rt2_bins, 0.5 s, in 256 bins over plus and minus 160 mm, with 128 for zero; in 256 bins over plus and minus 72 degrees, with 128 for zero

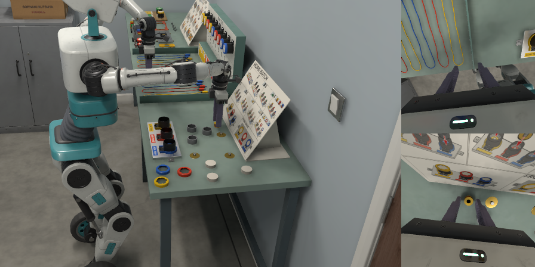R 569 -129 26, 0 0 -100, -14 -99 0, 45. L 330 194 131, 0 0 -100, -13 -99 0, 60. Base. Camera -80 -1683 937, 30 81 -50, 95 -32 5

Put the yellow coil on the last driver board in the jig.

0 128 128 128 128 128 128 237 128 128 128 128 128 128 135 128 128 128
